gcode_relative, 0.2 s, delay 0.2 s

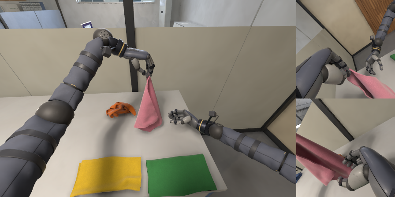R 585 -128 952, 0 98 -19, 100 0 -1, 37, tips 15 22 124, 21 73 125, 4 74 125, -12 74 122, -28 76 110. L 630 3 1189, 3 -34 -94, -8 94 -34, 0, tips 18 -45 122, 16 -57 126, 4 -53 123, -12 -51 122, -28 -53 109. Base. Head 0 38. Camera 136 0 1437, 79 0 -62, 0 -100 0

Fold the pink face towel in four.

T1 G91 G1 X-0.8 Y19.2 Z-0.3 A0.6 B0.0 C2.4 S36.9
T1 M100 (thumb) 0.0 -5.7 0.0
T1 M100 (index) 0.0 -0.3 1.0
T1 M100 (middle) 0.0 -2.5 0.0
